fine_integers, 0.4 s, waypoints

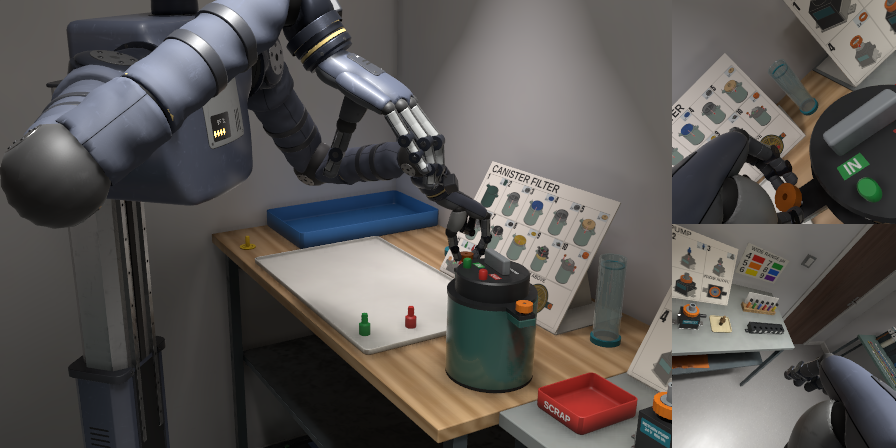R 448 -278 1361, 0 0 -100, 100 0 0, 96, tips 15 -12 123, 21 106 124, 4 106 125, -13 107 122, -28 104 102. L 461 333 1050, -1 -1 -100, -81 -59 1, 21, tips 15 -26 124, 24 -61 125, 6 -63 125, -10 -43 57, -22 -42 51. Base. Camera 667 -1116 1578, -29 91 -31, 95 31 -1
44788,-27821,136148,-22213,-22213,-6,9600,1493,-1203,12306,2112,10564,12424,394,10632,12533,-1255,10667,12163,-2815,10435,10223,46091,33340,105041,27911,-14216,-96,2083,1482,-2623,12385,2380,-6095,12520,596,-6318,12536,-986,-4300,5657,-2183,-4163,5118,0,0,0

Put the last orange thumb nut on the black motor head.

44792,-27816,136148,-22214,-22214,-6,9600,1492,-1200,12307,2112,10562,12425,393,10631,12533,-1256,10666,12164,-2815,10434,10224,46099,33337,103970,27924,-14207,-90,535,1455,-3422,12222,2326,-5836,12440,639,-5760,12281,-994,-4308,5664,-2144,-4162,5119,0,0,2
